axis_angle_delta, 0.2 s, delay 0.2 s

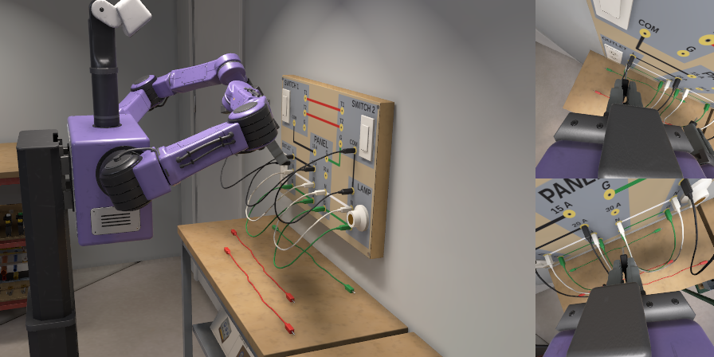R 522 50 1155, 56 -11 -82, -19 -98 0, 12. L 539 261 1216, 56 16 -82, 29 -96 0, 12. Camera -63 -1507 1563, 32 91 -27, 94 -33 2

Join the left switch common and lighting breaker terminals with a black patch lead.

right position: 7.2 5.6 0.9; rotation: 0.05 -0.08 1.00 12.4; gripper: 0.0
left position: 5.7 1.1 0.6; rotation: 0.00 -0.02 -1.00 14.6; gripper: 0.0
